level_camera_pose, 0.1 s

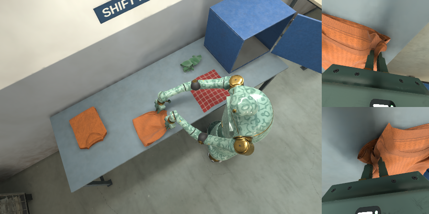R -201 1525 597, -34 89 -32, 52 -10 -85, 16. L -115 1519 437, -37 91 -21, 50 0 -87, 10. Base. Camera 1547, -10 92 39, 99 11 0
R450881399466589468552490415016 L471880359463591479550500413010 B500500500

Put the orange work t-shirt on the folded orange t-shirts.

R450883399467589469552489415008 L471880359463591479550500413006
